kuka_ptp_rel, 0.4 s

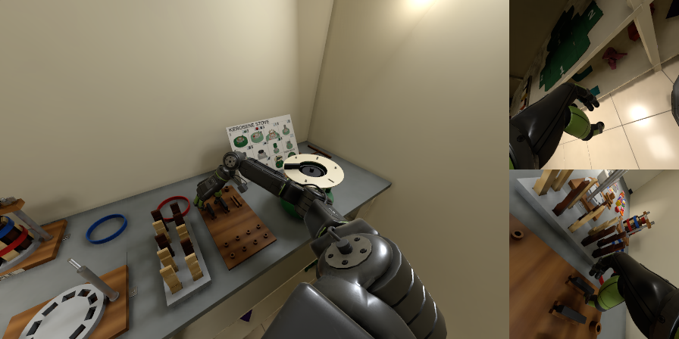R joints 42 47 -30 85 83 -74 -65, 543 -287 933, 26 -5 -96, 23 97 1, 35, tips 15 22 124, 23 72 125, 6 73 125, -10 40 65, -21 39 59. L joints -25 11 1 75 1 -21 -2, 220 324 512, -13 20 -97, -99 6 14, 30, tips 15 -24 124, 23 -69 125, 6 -69 125, -10 -40 66, -21 -39 59. Torso joints 452. Base. Head -46 35. Camera 82 -65 1439, 57 -59 -57, -72 -69 0

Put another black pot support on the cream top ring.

R: PTP_REL {A1 -0.40, A2 0.07, A3 -0.08, A4 0.32, A5 -0.30, A6 0.43, A7 0.02}
R: GRIP(38.6)
R: SET_thumb({thumb_x -1.1, thumb_y -3.2, thumb_z 1.0})
R: SET_index({index_x 0.0, index_y 2.2, index_z 0.0})
R: SET_middle({middle_x 0.0, middle_y 1.0, middle_z 0.8})
L: GRIP(30.5)
